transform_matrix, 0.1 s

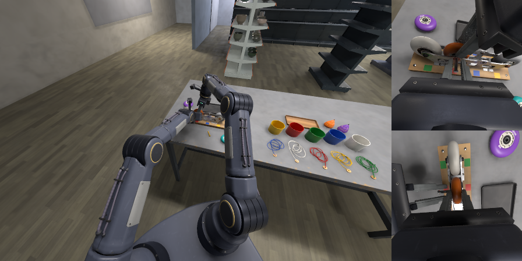R 661 -357 90, 17 19 -97, 75 -66 0, 23. L 637 -327 71, 54 -57 -63, -65 -75 11, 19. Camera 46 -37 651, 61 -29 -74, -43 -90 0
right matrix: 0.636 0.753 0.170 0.661 0.728 -0.658 0.192 -0.357 0.257 0.002 -0.967 0.090; gripper: 0.023
left matrix: 0.532 -0.654 0.538 0.637 -0.348 -0.748 -0.566 -0.327 0.772 0.114 -0.625 0.071; gripper: 0.019

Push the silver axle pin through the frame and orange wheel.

right matrix: 0.635 0.753 0.169 0.661 0.728 -0.658 0.195 -0.356 0.258 -0.001 -0.966 0.090; gripper: 0.010
left matrix: 0.532 -0.654 0.538 0.628 -0.347 -0.748 -0.566 -0.319 0.772 0.114 -0.625 0.068
